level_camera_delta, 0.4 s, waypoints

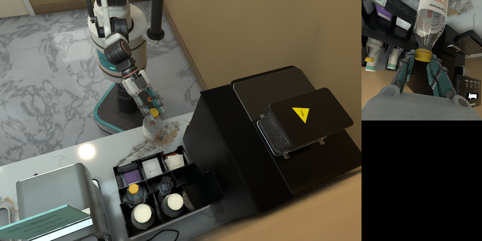R 5 794 444, 56 58 -59, 73 0 68, 39. Camera 1039, 12 88 46, 99 -14 0

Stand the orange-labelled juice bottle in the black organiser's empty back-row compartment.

R503467492500500501491
